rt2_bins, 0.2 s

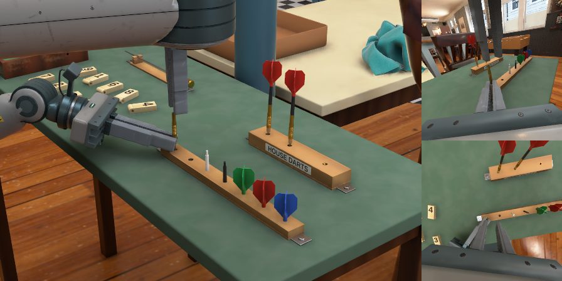R 617 -12 963, 0 -1 -100, -19 -98 1, 24. L 608 11 881, 77 -59 -26, -61 -79 1, 6. Base. Camera 156 -1024 1432, 41 80 -44, 88 -47 -2

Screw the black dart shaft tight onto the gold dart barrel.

0 130 113 127 128 128 155 207 128 128 128 128 128 128 255 128 128 128
